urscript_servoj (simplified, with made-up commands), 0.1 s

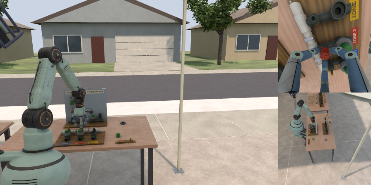R joints 26 11 128 9 31 -168, 307 -163 85, 0 0 -100, -70 71 0, 35, tips 0 -26 147, 22 13 147, -22 13 147. Torso joints 160. Base. Camera -1206 -464 685, 97 -8 -23, -9 -100 -1
servoj([0.4608, 0.1957, 2.2295, 0.1609, 0.5480, -2.9400])
rq_move(192)
set_thumb([0.000, -0.026, 0.147])
set_index([0.022, 0.013, 0.147])
set_middle([-0.022, 0.013, 0.147])
set_torso([0.160])
set_base([0.000, 0.000, 0.0000])

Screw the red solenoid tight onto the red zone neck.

servoj([0.4608, 0.1957, 2.2294, 0.1610, 0.5481, -2.9182])
rq_move(211)
set_thumb([0.000, -0.020, 0.147])
set_index([0.016, 0.010, 0.147])
set_middle([-0.018, 0.010, 0.147])
